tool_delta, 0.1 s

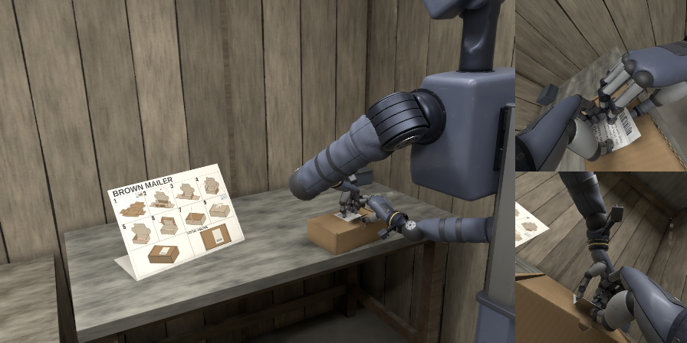R 331 611 1445, -46 50 74, -27 -87 42, 26, tips 15 24 124, 22 65 126, 4 65 125, -12 63 121, -28 65 109. L 305 629 1490, 1 100 1, -79 2 -61, 38, tips 16 -20 124, 21 -73 125, 4 -73 125, -13 -73 122, -27 -76 109. Base. Camera 1522, -1 30 96, 100 4 0

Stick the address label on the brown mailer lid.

R500500494500500500487t500503499i500500500m501501500r499503501l500503500 L501502509500500500499t499499500i500500500m500500500l500500500 B500500500
